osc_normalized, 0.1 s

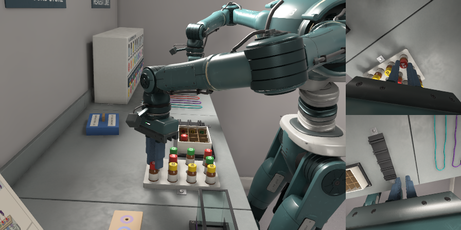R 344 -266 139, -1 0 -100, -1 -100 0, 13. L 453 242 63, -1 0 -100, 71 -71 -1, 20. Base. Camera 414 942 426, 0 -95 -32, -100 -2 5

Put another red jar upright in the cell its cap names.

[0.000, 0.000, 0.000, 0.000, 0.000, 0.000, 0.76, 0.001, 0.001, 0.033, 0.000, 0.000, 0.000, 1.00, 0.000, 0.000, 0.000]
